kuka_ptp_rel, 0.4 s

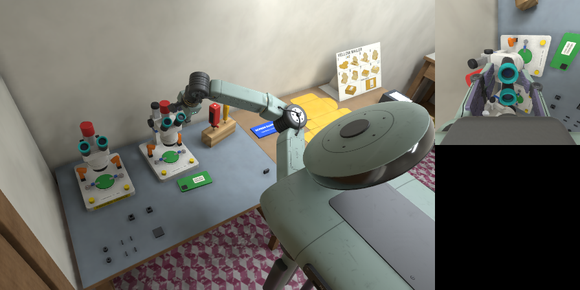R joints 41 111 -65 99 -91 94 -32, 778 112 310, 52 3 -86, -85 -6 -52, 51. Torso joints 621. Base. Camera -62 492 1036, 60 -40 -69, -51 -86 6

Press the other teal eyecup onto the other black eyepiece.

PTP_REL {A1 0.16, A2 0.67, A3 0.85, A4 0.06, A5 0.79, A6 0.67, A7 0.22}
